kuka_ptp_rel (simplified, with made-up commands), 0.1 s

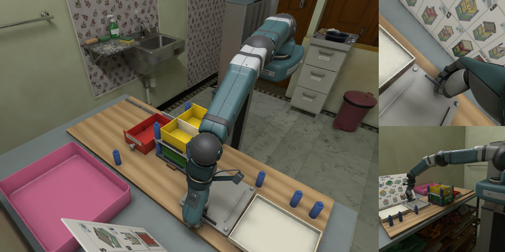R joints 81 81 34 49 7, 189 -695 882, 1 38 -93, 5 -92 -38, 7, tips 15 35 124, 23 57 125, 6 56 125. Torso joints 739. Base. Camera 365 -992 1486, -47 62 -63, 79 62 2

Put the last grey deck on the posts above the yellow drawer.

PTP_REL {A1 0.00, A2 -0.36, A3 0.46, A4 -0.10, A5 0.00}
GRIP(0.0)
